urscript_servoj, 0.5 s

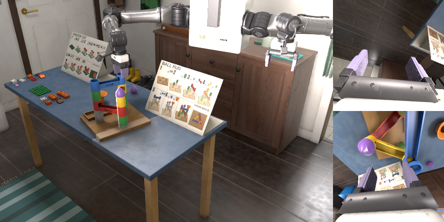R joints 89 60 -93 108 88 -86 74, 496 -324 292, 1 1 -100, -44 -90 -1, 64. L joints 137 83 -121 127 103 -99 43, 355 405 420, 0 0 -100, 0 -100 0, 94. Torso joints 436. Base. Camera 1674 603 915, -76 -43 -50, -49 87 -1
servoj([1.5477, 1.0519, -1.6249, 1.8832, 1.5339, -1.4937, 1.2884]) # right
rq_move(81) # right
servoj([2.3860, 1.4518, -2.1164, 2.2166, 1.8031, -1.7278, 0.7584]) # left
rq_move(0) # left
set_torso([0.436])
set_base([0.000, 0.000, 0.0000])

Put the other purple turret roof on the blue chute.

servoj([1.4979, 1.4454, -1.6070, 2.2434, 1.4979, -1.4849, 1.2567]) # right
set_base([0.000, 0.000, 0.0001])
